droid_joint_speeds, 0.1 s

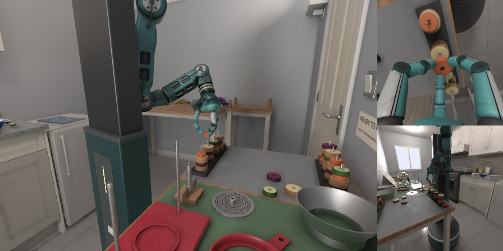R joints 39 -15 134 -42 -108 -114, 192 -180 1001, 0 0 -100, 53 85 0, 28, tips 0 -18 150, 22 13 152, -21 12 152. Torso joints 840. Base. Camera -469 -625 1231, 75 62 -25, 64 -77 -2

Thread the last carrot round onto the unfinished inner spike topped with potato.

[0.07, 0.00, -0.05, 0.02, 0.05, 0.01, 0.91, 0.000, 0.000, 0.000, 0.000, 0.000, 0.000, 0.010, 0.010, 0.000, 0.000, 0.000, 0.000, 0.00]
